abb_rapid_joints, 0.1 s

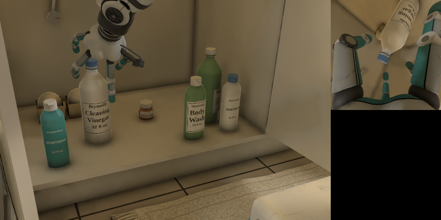R joints -24 37 85 -36 18 -27, 788 275 373, 69 11 -71, 6 98 21, 112, tips 0 -62 147, 111 -36 131, 39 53 147, -38 52 147, -113 -37 129. Torso joints 6. Camera -116 456 657, 83 -36 -42, -39 -92 1
MoveAbsJ [-24.0,36.7,85.2,-36.0,17.5,-27.0], vmax, fine, tool0;
g_MoveTo 112.1;
Set_thumb [0.0,-61.5,146.9];
Set_index [110.7,-35.8,131.3];
Set_middle [38.7,53.1,146.8];
Set_ring [-38.4,52.4,146.9];
Set_little [-112.8,-36.5,129.0];
Set_torso [5.8];

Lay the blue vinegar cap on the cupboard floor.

MoveAbsJ [-25.1,37.4,83.8,-44.7,20.2,-15.4], vmax, fine, tool0;
g_MoveTo 104.6;
Set_thumb [0.0,-57.3,146.9];
Set_index [112.8,-36.5,129.3];
Set_middle [35.7,49.2,146.8];
Set_ring [-35.5,49.5,146.9];
Set_little [-113.1,-36.5,128.8];
